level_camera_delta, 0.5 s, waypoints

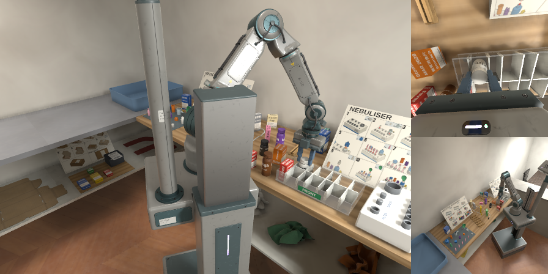R 402 566 854, -1 100 0, 70 0 -71, 35. Base. Camera 1450, -1 46 89, 100 2 0

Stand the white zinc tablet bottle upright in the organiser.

R500507500500500500513 B500500500
